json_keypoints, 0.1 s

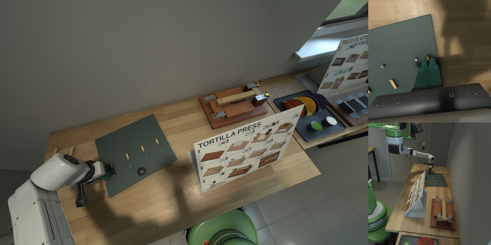R 638 495 34, -1 0 -100, -18 98 0, 3. Base. Head -17 63. Camera 503 177 620, 43 -13 -89, -29 -96 0
{"arm": {"points": [639.1, 494.8, 154.1, 640.5, 483.8, 34.0, 636.3, 506.5, 34.1]}, "base": [0.0, 0.0, 0.000], "head": [-0.299, 1.100]}

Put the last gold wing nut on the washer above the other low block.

{"arm": {"points": [640.7, 493.4, 172.7, 642.0, 483.8, 52.6, 638.3, 503.6, 52.7]}, "head": [-0.298, 1.100]}
